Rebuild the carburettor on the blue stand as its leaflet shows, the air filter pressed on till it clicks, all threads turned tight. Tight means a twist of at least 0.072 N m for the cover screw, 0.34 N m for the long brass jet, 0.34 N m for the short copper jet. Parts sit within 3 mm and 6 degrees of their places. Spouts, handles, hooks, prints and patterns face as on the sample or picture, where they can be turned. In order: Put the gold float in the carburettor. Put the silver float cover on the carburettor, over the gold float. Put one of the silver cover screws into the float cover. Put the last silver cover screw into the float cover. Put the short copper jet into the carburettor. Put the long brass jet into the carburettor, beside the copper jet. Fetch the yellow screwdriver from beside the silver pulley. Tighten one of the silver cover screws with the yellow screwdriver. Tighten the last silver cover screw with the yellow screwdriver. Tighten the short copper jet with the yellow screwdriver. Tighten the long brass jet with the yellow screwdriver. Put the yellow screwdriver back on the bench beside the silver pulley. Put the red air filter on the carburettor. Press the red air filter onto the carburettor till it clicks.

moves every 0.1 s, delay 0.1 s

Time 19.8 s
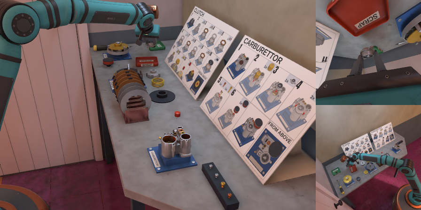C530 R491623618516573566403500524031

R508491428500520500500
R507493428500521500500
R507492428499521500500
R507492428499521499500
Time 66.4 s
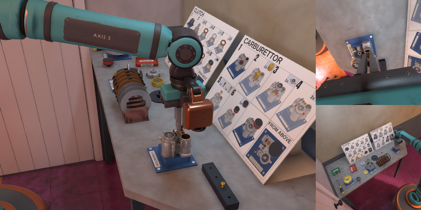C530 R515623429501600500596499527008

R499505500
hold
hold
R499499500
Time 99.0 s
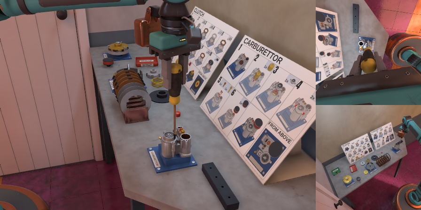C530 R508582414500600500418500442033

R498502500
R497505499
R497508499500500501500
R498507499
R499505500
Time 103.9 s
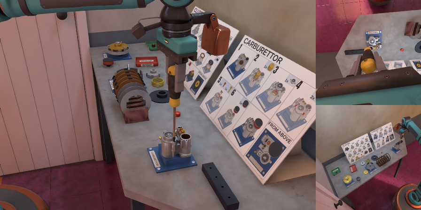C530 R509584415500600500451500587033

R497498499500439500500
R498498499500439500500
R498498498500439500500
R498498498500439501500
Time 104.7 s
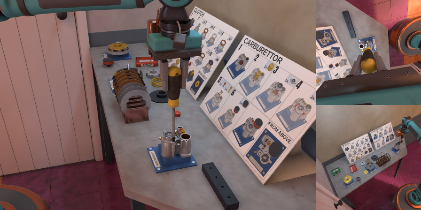C530 R508584414500600500407500464033

R500498499500442500500
R500499499500458500500
R500500500
R499502500
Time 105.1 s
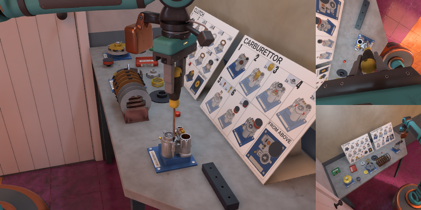C530 R508584413500600500444500417033

R499503501
hold
hold
R499501501
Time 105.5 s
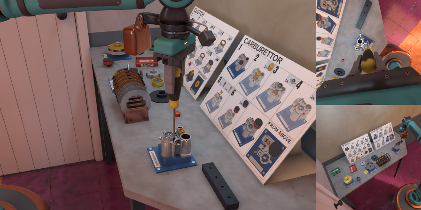C530 R508584413500600500446500416033

R499498501500500500500
hold
hold
R498500501
R498503501
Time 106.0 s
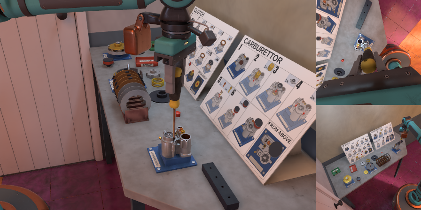C530 R509584413500600500446500416033

hold
hold
hold
R499501500
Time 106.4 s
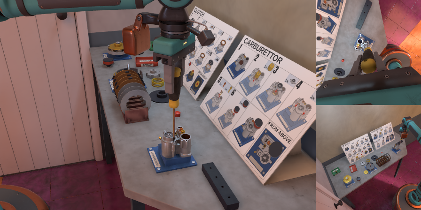C530 R508584413500600500446500416033

R499498500
R499498501
hold
R498500501
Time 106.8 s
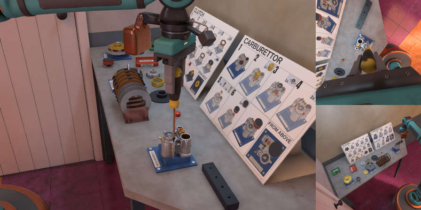C530 R508584413500600500446500416033

R498503501
hold
hold
hold
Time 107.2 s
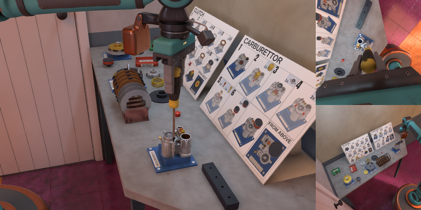C530 R508584413500600500446500416033

R499501500
R499498500
hold
R499498501
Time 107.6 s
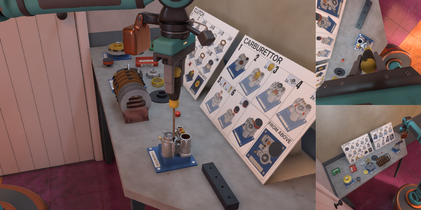C530 R508584413500600500446500416033

R499500501
R499503501
R499503501500499500500
hold
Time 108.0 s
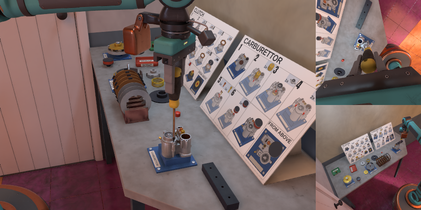C530 R508584413500600500446500416033

hold
hold
R499501500
R499498500
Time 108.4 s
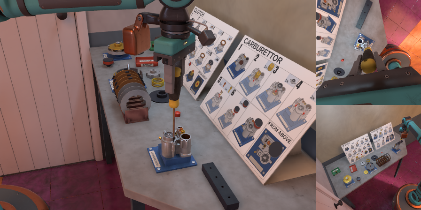C530 R508584413500600500447500415033

hold
R498498501
R498500501
R498503501
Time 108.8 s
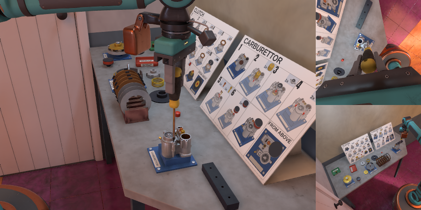C530 R508584413500600500447500415033

hold
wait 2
R499501501
R499498501
hold
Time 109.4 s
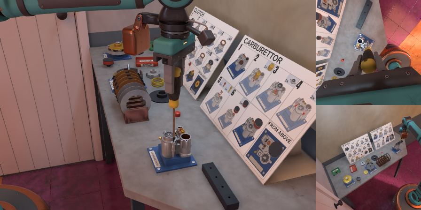C530 R508584413500600500447500415033

hold
R498500501
R498503501
hold
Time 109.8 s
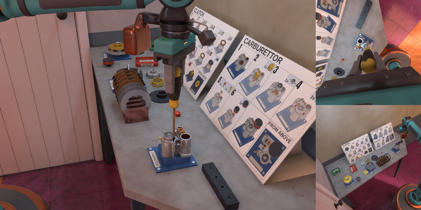C530 R508584413500600500447500415033

hold
hold
R499501500
R499498500
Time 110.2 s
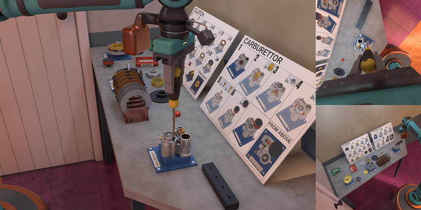C530 R508584414500600500447500415033

R498498501
hold
R497500501
R498503501
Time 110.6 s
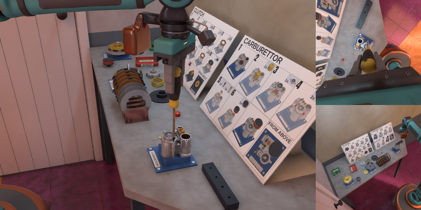C530 R508584413500600500447500415033

hold
hold
hold
R499501501
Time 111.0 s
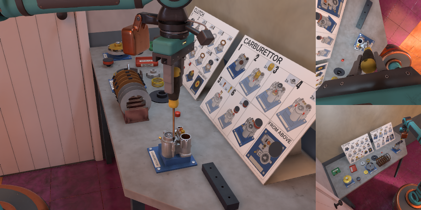C530 R508584414501600500447500415033

R498498501
hold
hold
R497500501
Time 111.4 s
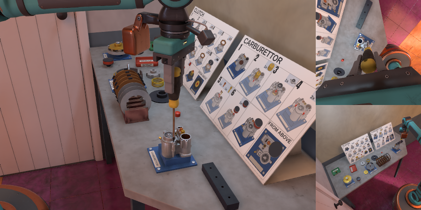C530 R508584414500600500447500415033

R498502501
R498503501
hold
hold
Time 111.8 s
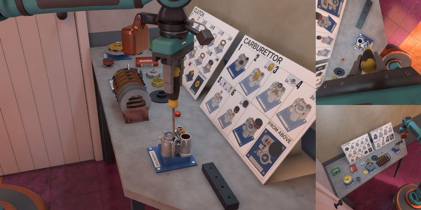C530 R508584414501600500447500415033

R499501500
R499498500
R498498501
hold
R497500501
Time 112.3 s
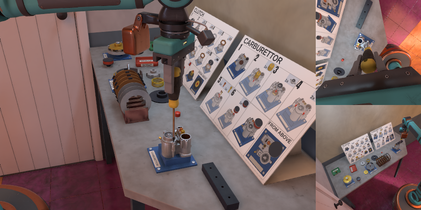C530 R508584414500600500447500415033

R497502501
R498503501
hold
hold
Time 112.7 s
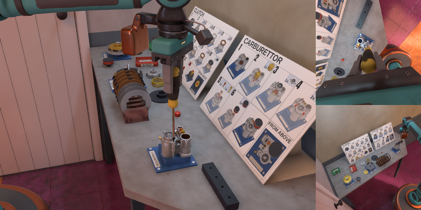C530 R508584414501600500447501415033

R500498500
R500493500
R501489500
R500486500
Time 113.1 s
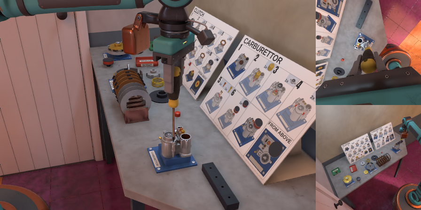C530 R508584414500600500447500415033

R500489500
hold
hold
hold
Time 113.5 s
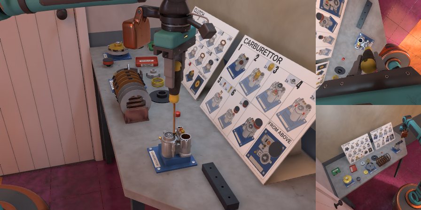C530 R508581414500600500447500415033

hold
R498505501500503500500
R498511502500505500500
R498513502500505500500
R498510502
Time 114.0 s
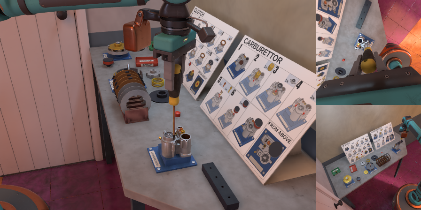C530 R508583414500600500444500417033

hold
R499503501
hold
hold
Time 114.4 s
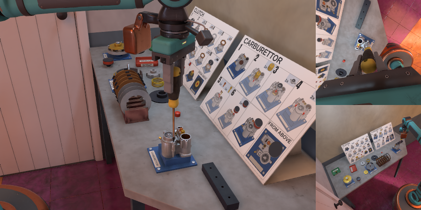C530 R508584414500600500443500418033

hold
R499500500
R499497500
hold
hold
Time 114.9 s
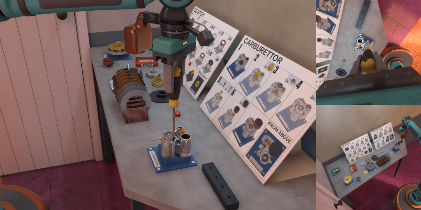C530 R508584414499600500443500418033

R499500501
R499503501
R499504501
hold
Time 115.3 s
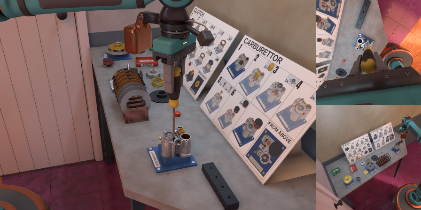C530 R508584414500600500443500418033

hold
hold
R500500500
R500497500
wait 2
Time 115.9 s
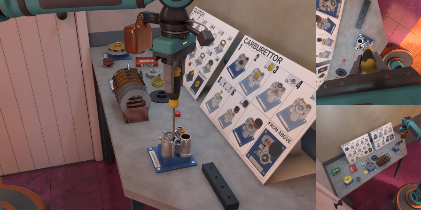C530 R508584414499600500443500418033

R498500501
R499503501
R499504501
hold
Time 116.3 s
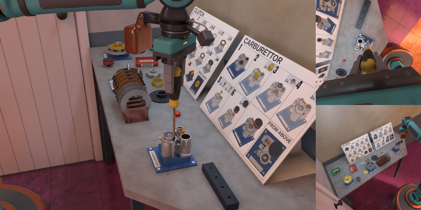C530 R508584414500600500443500418033

hold
R500500500
R500497500
hold
hold
